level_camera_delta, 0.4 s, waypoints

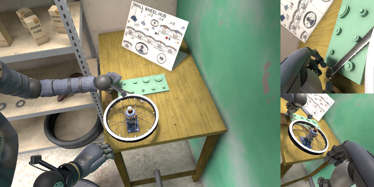R -187 704 292, 15 97 21, 56 -26 79, 40, tips 15 20 124, 21 75 125, 4 74 126, -12 75 122, -27 77 109. L -199 881 769, -25 94 22, -48 8 -88, 21, tips 16 -22 106, 17 -71 107, 7 -44 74, -10 -40 66, -21 -39 60. Base. Camera 897, -5 77 63, 100 6 0

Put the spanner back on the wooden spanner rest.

R500500500500500500501t500499500i500500500m500500500r500499500l500500500 L501513502501500498499t500500500i500500500r500500500l500500500 B500500500
